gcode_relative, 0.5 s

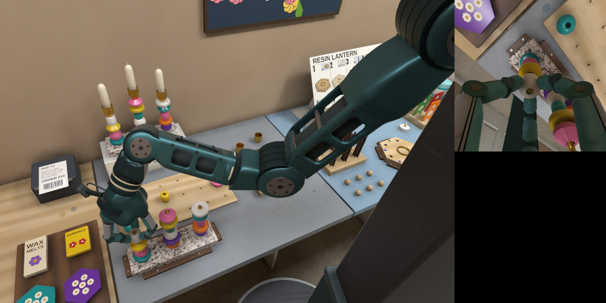R 92 483 134, 1 -1 -100, 65 -76 1, 21, tips 0 -19 151, 16 9 152, -16 9 152. Base. Camera -283 315 730, 73 -7 -68, -7 -100 3

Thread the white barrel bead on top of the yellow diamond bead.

G91 G1 X0.2 Y0.1 Z-6.6 A0.0 B0.0 C0.0 S5.7
M100 (thumb) 0.0 -3.0 1.6
M100 (index) 4.5 2.0 3.0
M100 (middle) -4.0 2.0 3.0
